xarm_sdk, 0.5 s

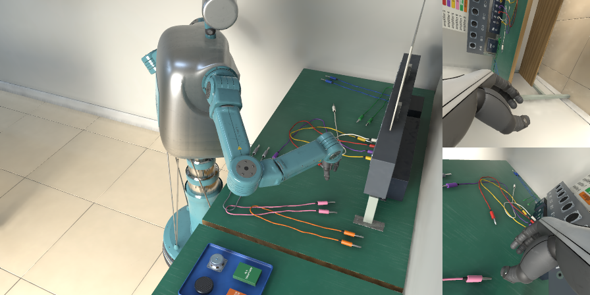R 408 -371 142, 5 0 -100, 64 77 3, 36, tips 15 21 124, 21 72 126, 4 72 125. L 203 574 109, 37 38 -85, -73 68 -1, 25, tips 15 -27 124, 21 -66 125, 4 -67 125. Base. Camera -119 -1368 1114, 12 78 -62, 98 -18 -4
right.set_servo_cartesian([408.0, -370.6, 142.4, 178.2, 2.4, 140.4])
right.set_gripper_position(322)
right.move_thumb(15.2, 20.8, 124.5)
right.move_index(21.0, 72.2, 125.6)
right.move_middle(4.2, 72.1, 125.4)
left.set_servo_cartesian([203.4, 573.8, 108.6, -179.5, 32.1, -132.7])
left.set_gripper_position(220)
left.move_thumb(15.1, -26.7, 124.1)
left.move_index(21.5, -66.3, 125.2)
left.move_middle(4.1, -66.8, 125.2)
base.move(0.0, 0.0, 0.0)

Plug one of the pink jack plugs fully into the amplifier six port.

right.set_servo_cartesian([391.3, -385.9, 75.8, 177.3, 3.5, 167.2])
right.set_gripper_position(98)
right.move_thumb(16.2, 41.4, 120.5)
right.move_index(21.0, 56.4, 122.7)
right.move_middle(4.2, 62.0, 123.5)
left.set_servo_cartesian([203.4, 573.8, 108.6, -179.5, 32.0, -132.7])
left.set_gripper_position(215)
left.move_thumb(14.9, -26.9, 124.3)
left.move_index(21.1, -66.9, 125.1)
left.move_middle(4.2, -67.4, 125.3)
